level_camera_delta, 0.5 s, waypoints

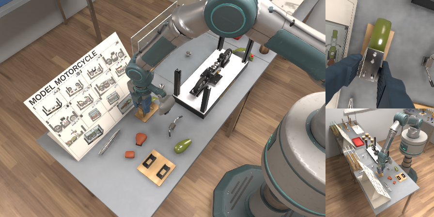R -84 883 583, 1 100 0, 78 -1 -63, 32. Base. Camera 1706, -2 83 55, 100 2 0

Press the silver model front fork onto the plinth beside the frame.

R500437500500500500490 B500500500
